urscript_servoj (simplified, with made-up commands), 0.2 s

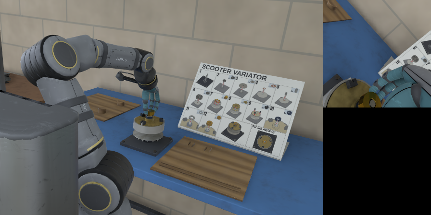R joints 73 -31 74 111 36 43 -9, 469 122 129, 0 0 -100, 100 -1 0, 30, tips 14 18 105, 21 61 106, 5 61 106. Torso joints 444. Base. Camera -340 -296 456, 86 40 -32, 45 -89 9
servoj([1.2658, -0.5469, 1.2905, 1.9416, 0.6235, 0.7565, -0.1562])
rq_move(159)
set_thumb([0.014, 0.018, 0.105])
set_index([0.021, 0.061, 0.106])
set_middle([0.005, 0.061, 0.106])
set_torso([0.444])
set_base([0.000, 0.000, 0.0000])

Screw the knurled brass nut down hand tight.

servoj([1.1555, -0.1173, 1.2551, 1.9115, 0.5600, 0.7377, -0.7595])
rq_move(146)
set_thumb([0.014, 0.015, 0.105])
set_index([0.021, 0.063, 0.106])
set_middle([0.005, 0.063, 0.106])
set_base([0.000, 0.000, 0.0001])
